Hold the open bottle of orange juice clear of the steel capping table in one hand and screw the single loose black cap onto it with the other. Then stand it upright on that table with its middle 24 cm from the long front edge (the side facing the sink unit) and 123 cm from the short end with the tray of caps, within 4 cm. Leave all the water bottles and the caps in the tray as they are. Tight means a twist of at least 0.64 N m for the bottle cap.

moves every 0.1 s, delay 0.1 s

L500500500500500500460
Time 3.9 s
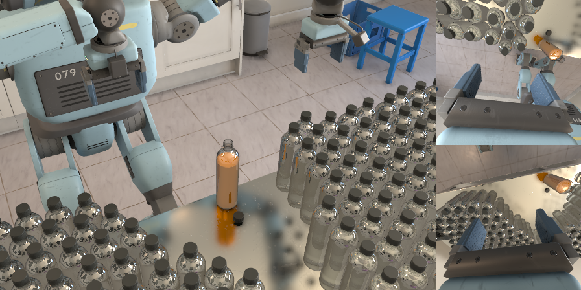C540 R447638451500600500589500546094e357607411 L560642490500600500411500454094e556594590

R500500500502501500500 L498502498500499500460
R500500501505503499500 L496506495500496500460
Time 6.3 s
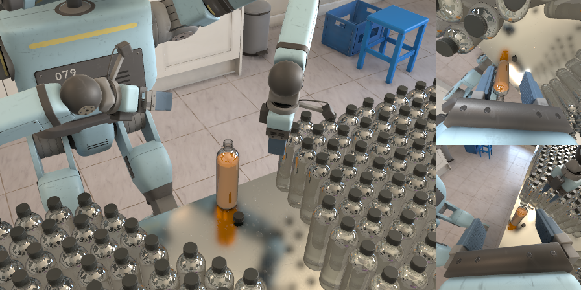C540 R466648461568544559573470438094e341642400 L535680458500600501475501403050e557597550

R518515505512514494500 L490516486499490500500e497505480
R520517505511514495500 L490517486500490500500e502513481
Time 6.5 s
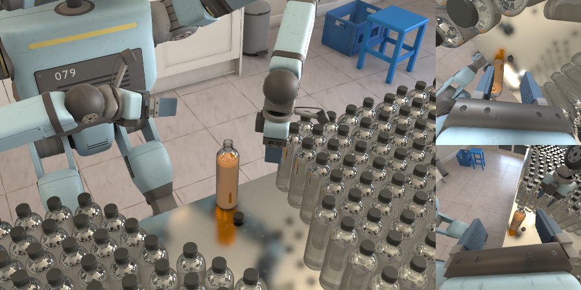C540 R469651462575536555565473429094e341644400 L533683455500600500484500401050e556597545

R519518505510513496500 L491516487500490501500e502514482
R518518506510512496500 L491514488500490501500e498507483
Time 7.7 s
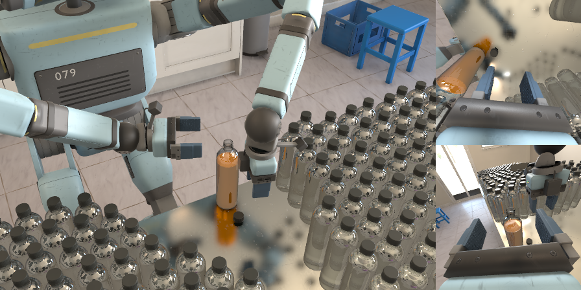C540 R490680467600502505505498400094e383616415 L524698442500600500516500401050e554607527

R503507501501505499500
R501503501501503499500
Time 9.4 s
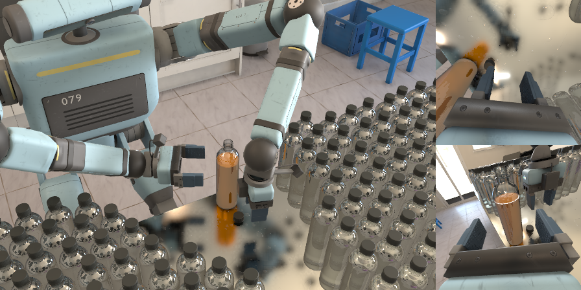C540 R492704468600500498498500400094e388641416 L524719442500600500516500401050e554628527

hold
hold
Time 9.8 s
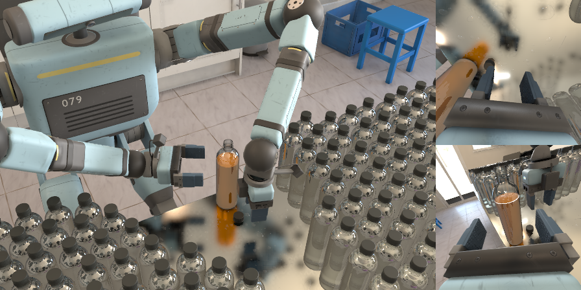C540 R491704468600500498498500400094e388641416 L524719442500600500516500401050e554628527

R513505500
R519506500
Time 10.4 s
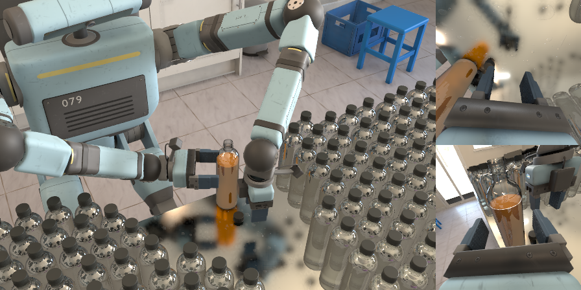C540 R502707468600500499499500400084e395645418 L524719442500600500516500401050e554628527

R518503500
R513502500
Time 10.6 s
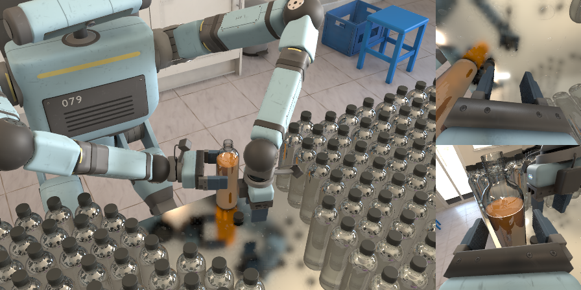C540 R509708468600500499499500400084e399647420 L524719442500600500516500401050e554628527

R508501500
R504500500
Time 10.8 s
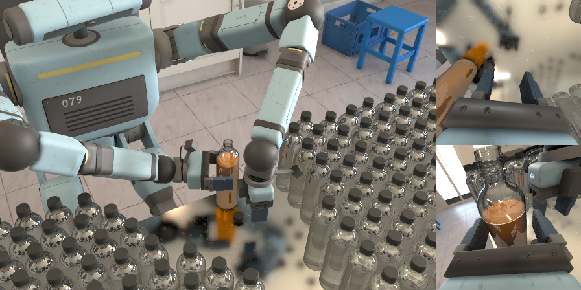C540 R511708468600500499499500400084e400648421 L524719442500600500516500401050e554628527

hold
hold
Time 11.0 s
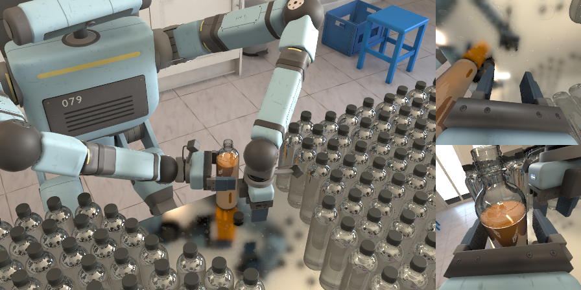C540 R512708468600500499499500400084e401648421 L524719442500600500516500401050e554628527

hold
R500501500500500500468
hold
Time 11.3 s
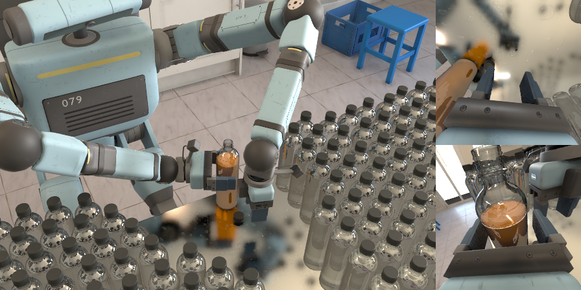C540 R512708468600500499499500400084e401648421 L524719442500600500516500401050e554628527

R500500500
hold
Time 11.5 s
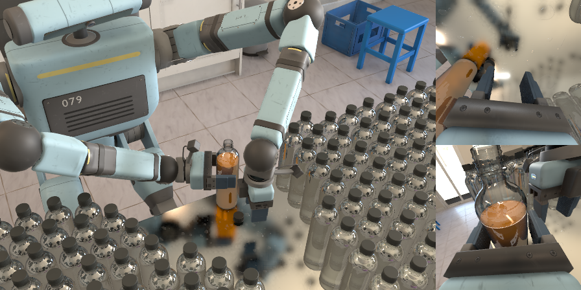C540 R512708468600500499499500400058e401648421 L524719442500600500516500401050e554628527

hold
hold
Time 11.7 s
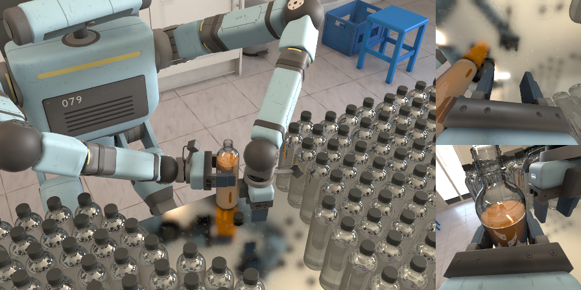C540 R512708468600500499499500400056e401648421 L524719442500600500516500401050e554628527

R500497500500500500493
R499491500500500500504
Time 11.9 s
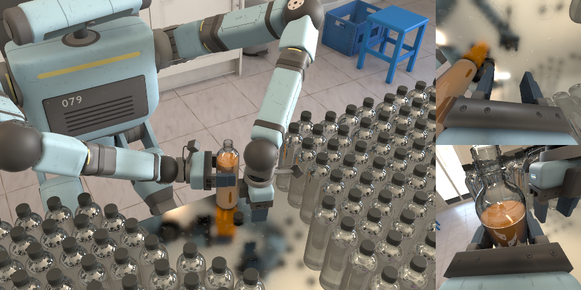C540 R512708468600500499499500400056e401648421 L524719442500600500516500401050e554628527

R495485500 L498502502
R488482499e489483498 L495505505
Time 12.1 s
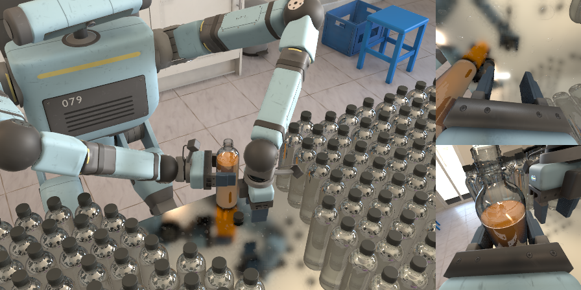C540 R512707468600500499499500400056e400647421 L524719442500600500516500401050e554628527

R481483498e486482497 L492509509
R477487499 L489513513
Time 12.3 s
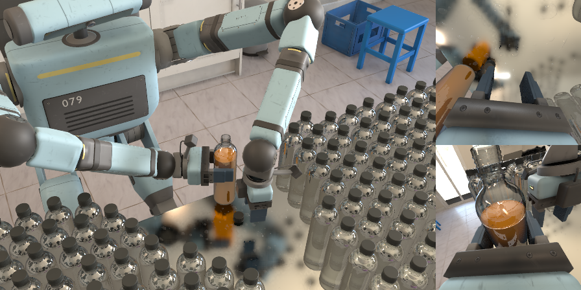C540 R509703468600500499499500400056e398644420 L523720443500600500515500401050e554628527

R477491499 L487516515
R481494499 L485517515
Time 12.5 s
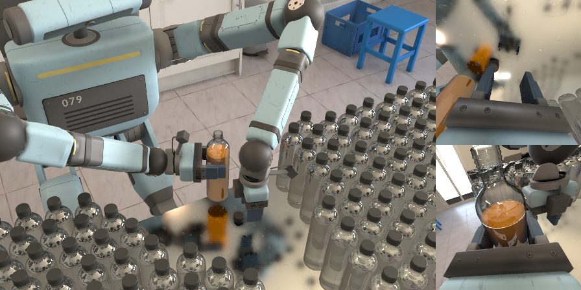C540 R504700467600500499499500400056e394640419 L521723446500600500516500401050e554628527

R486495499 L486519514
R490496500 L490521512
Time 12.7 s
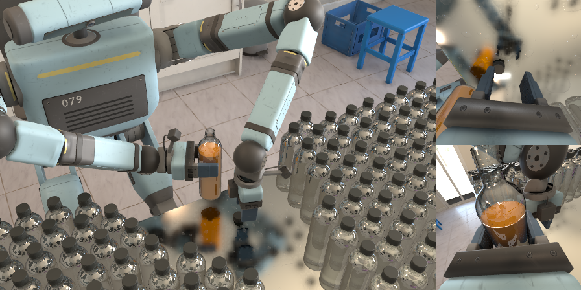C540 R500699467600500499499500400056e391639418 L517726449500600500516500401050e554629527

R495497499 L493521508
R498499500 L496519504e502510494
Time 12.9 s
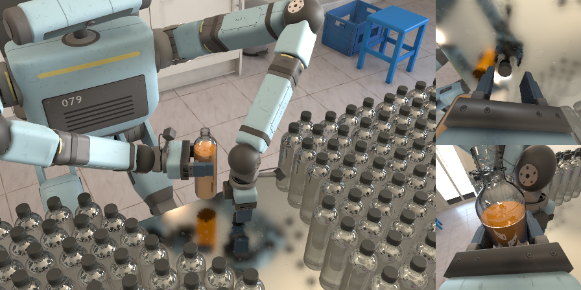C540 R497698467600500499499500400056e389638417 L515731452500600500516500401050e554629526

L499515501e503511496
L500510500e502508497
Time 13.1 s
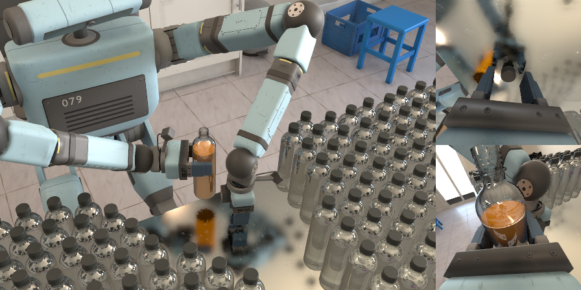C540 R497698467600500499499500400056e388638417 L514735453500600500516500401050e555631524

L500505500e501504498
Le501502500
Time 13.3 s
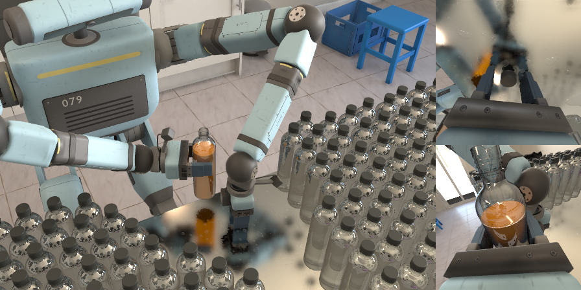C540 R497698467600500499499500400056e388638417 L514738453500600500516500401050e555633524

hold
hold
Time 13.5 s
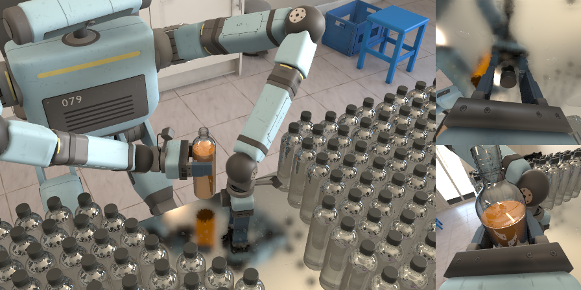C540 R497698467600500499499500400056e388638417 L514738453500600500516500401050e555634523

L499500500
hold
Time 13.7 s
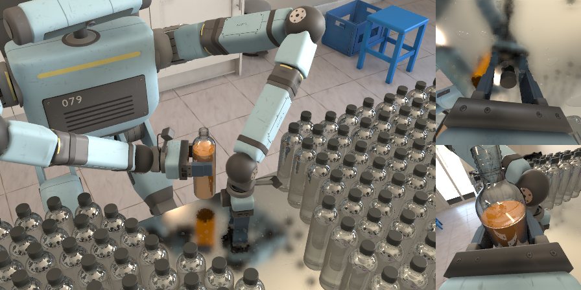C540 R497698467600500499499500400056e388638417 L514738453500600500516500401050e555634523

hold
L500500500500500500460
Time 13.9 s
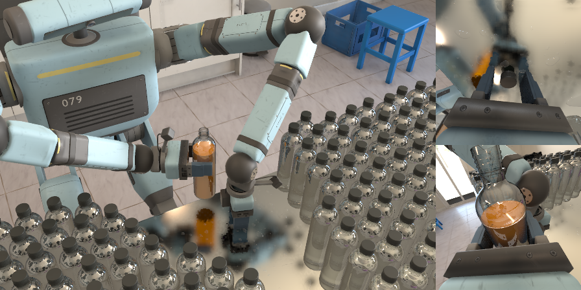C540 R497698467600500499499500400056e388638417 L514738453500600500516500401050e555634523

L500500500500500500460
L500500500500500499460
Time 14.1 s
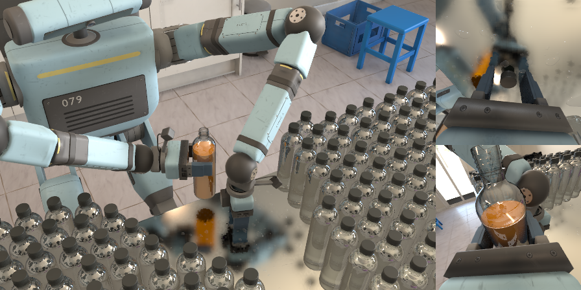C540 R497698467600500499499500400056e388638417 L514738453500600500516500401044e555634523

L500500501500500499473
hold
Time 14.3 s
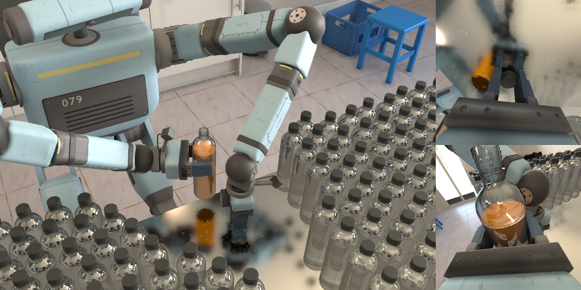C540 R497698467600500499499500400056e388638417 L514738453500600500516500401027e555634523

L500500500
hold
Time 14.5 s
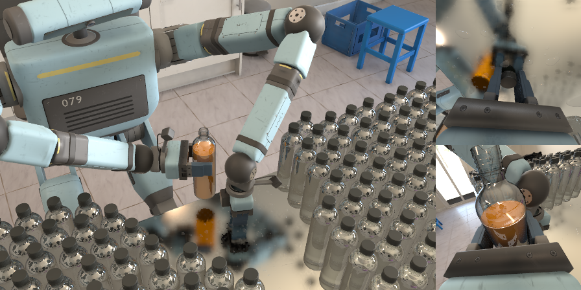C540 R497698467600500499499500400056e388638417 L514738453501600500516500401027e555634523

hold
hold
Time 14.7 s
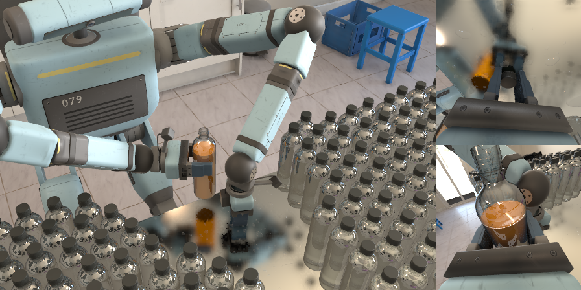C540 R497698467600500499499500400056e388638417 L514738453500600500516500401027e555634523

hold
L500494500
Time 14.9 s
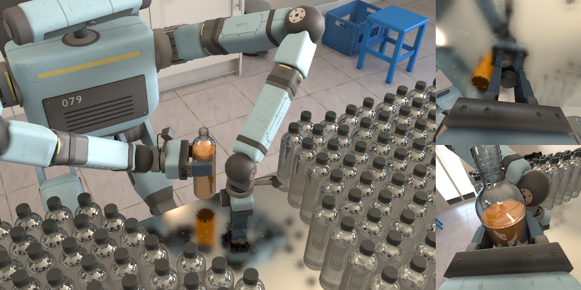C540 R497698467600500499499500400056e388638417 L514738453501600500516500401027e555634523

L500484500
L500472500
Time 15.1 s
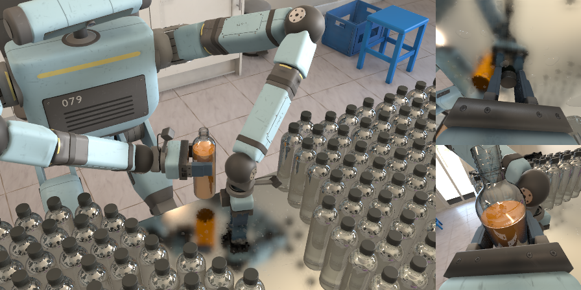C540 R497698467600500499499500400056e388638417 L514738453501600500516500401027e555633523

L500462500
L500455500
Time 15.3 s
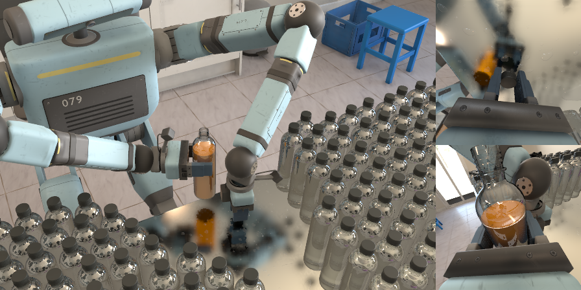C540 R497698467600500499499500400056e388638417 L514732453501600500516500401027e555630526

L500452501
L499451501e500484520
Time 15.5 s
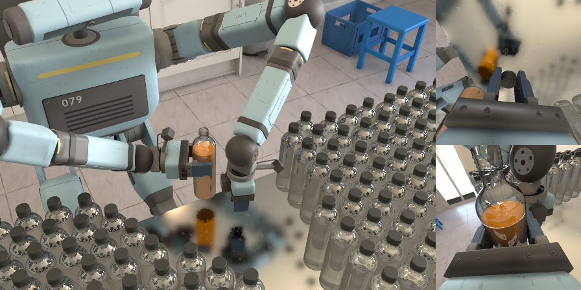C540 R497698467600500499499500400056e388638417 L514722453501600500516500401027e554626530

L499450500
L499451500500501501500
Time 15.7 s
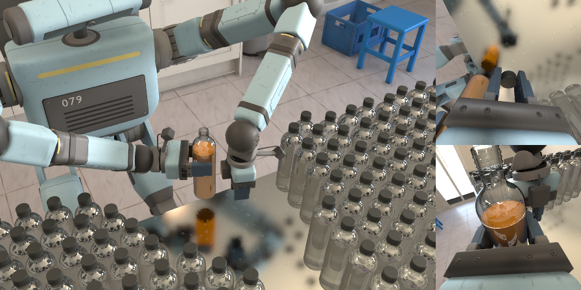C540 R497698467600500499499500400056e388638417 L514711453501600500516500401027e554622534

L498451501
L495451503500503500500
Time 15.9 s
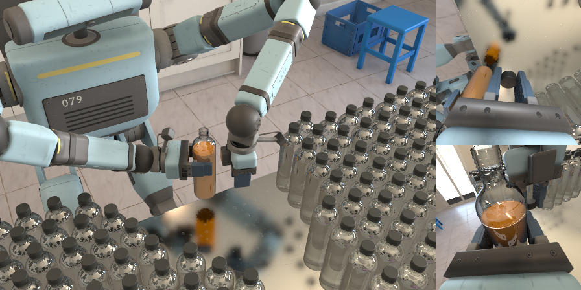C540 R497698467600500499499500400056e388638417 L514700453500600500515500401027e554618538

L492451505500504499500e496487514
L489453507500506500500e502498511
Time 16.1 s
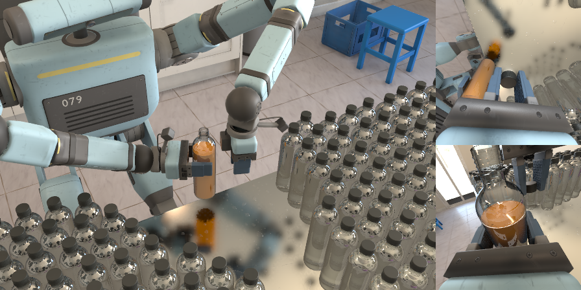C540 R497698467600500499499500400056e388638417 L513689454500600500513500401027e552614541

L486455509501507500500e502498510
L479465513501509500500e498493508
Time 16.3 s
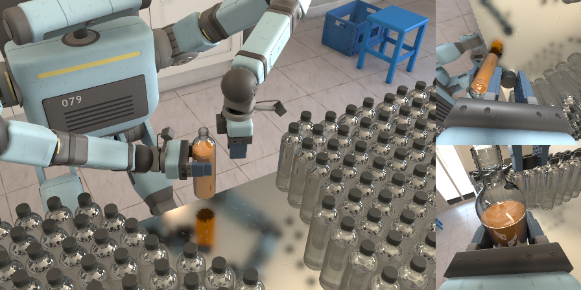C540 R497698467600500499499500400056e388638417 L510679455500600499509499400027e552613544

L468481519500511500500e496491506
L465495521500511500500e496494504
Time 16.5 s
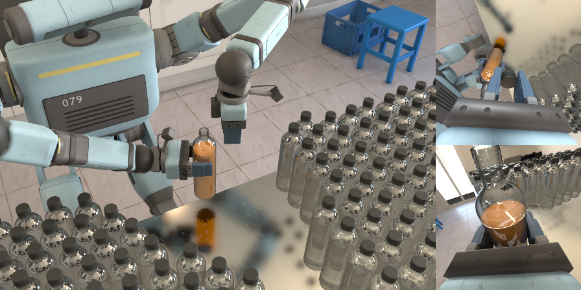C540 R497698467600500499499500400056e389638417 L505669459500600500500500400027e552611547

L471504518500509500500e497497500
L479507513500507501500
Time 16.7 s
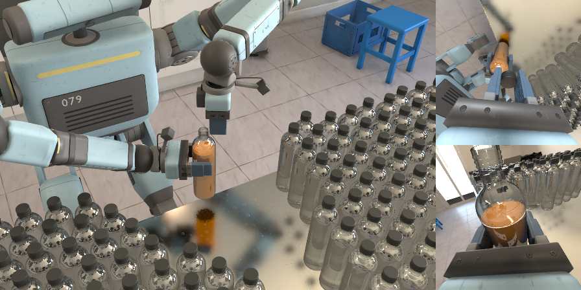C540 R497698467600500499499500400056e388638417 L499669463501600500494500400027e551610547

L486505509500505501500
L491503505
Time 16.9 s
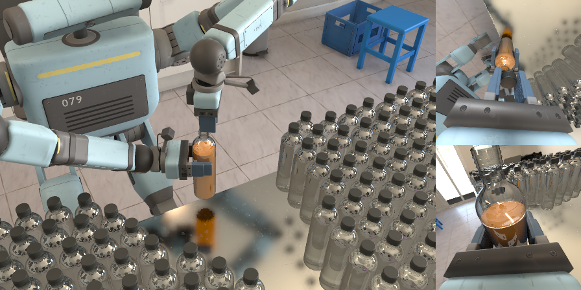C540 R497698467600500499499500400056e388638417 L494670466500600500488500401027e551610547

L495501502500501500500
hold
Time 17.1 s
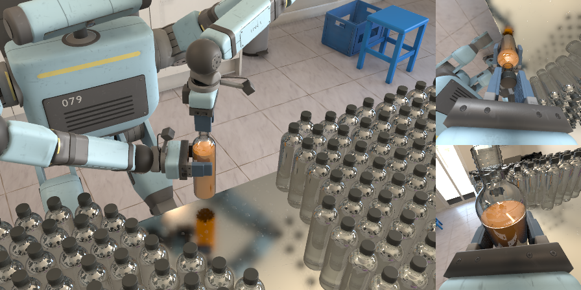C540 R497698467600500499499500400056e388638417 L492671467500600500486500401027e550610547

hold
L500500501
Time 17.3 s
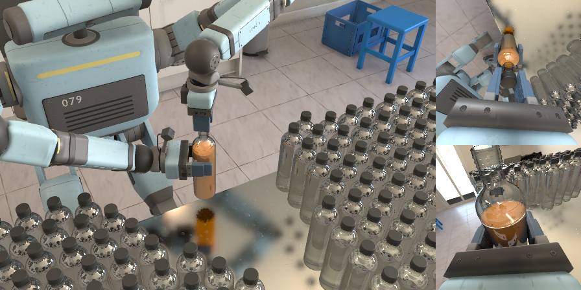C540 R497698467600500499499500400056e388638417 L491671467500600500486500401027e550610547

hold
hold
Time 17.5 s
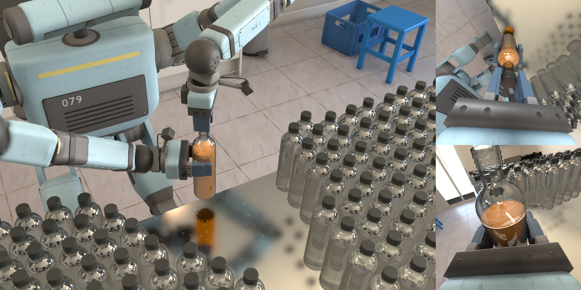C540 R497698467600500499499500400056e388638417 L491671467500600500486500401027e550610547

hold
L500501500
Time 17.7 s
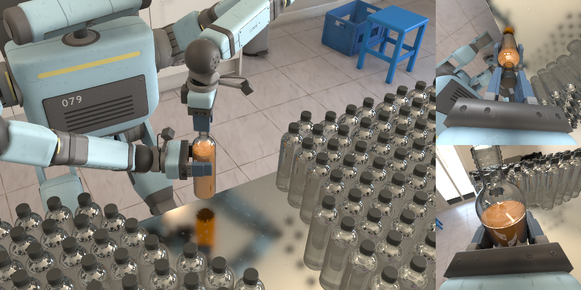C540 R497698467600500499499500400056e388638417 L491671467500600500486500401027e550610547

L500503499
L500505499
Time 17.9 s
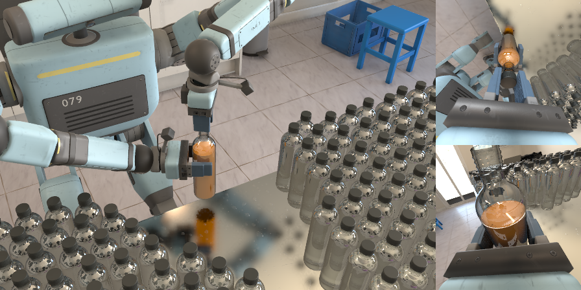C540 R497698467600500499499500400056e388638417 L491671467500600500486500401027e550610547

L499506500
L499505501500496500500
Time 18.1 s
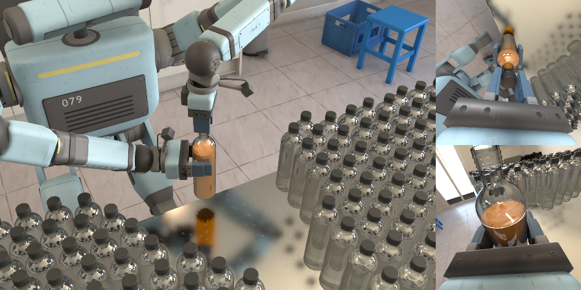C540 R497698467600500499499500400056e388638417 L491672467500600500486500401027e550610546

L500504500500489499500
L500502500500483500500
